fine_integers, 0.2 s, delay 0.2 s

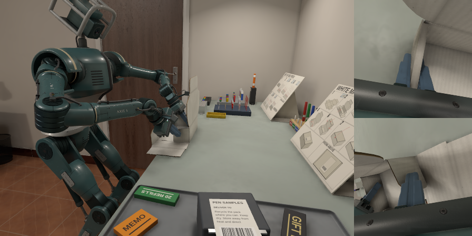R 510 -99 852, 44 60 -67, -7 -72 -69, 0. L 514 155 829, 60 0 -80, -2 -100 -1, 9. Base. Camera 699 -957 1165, -21 94 -27, 98 22 1
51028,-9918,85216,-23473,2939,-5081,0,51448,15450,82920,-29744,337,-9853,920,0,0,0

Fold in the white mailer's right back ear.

51147,-5228,85457,-25503,5225,-6511,4,51511,15490,82888,-29660,181,-9843,0,0,-2,0
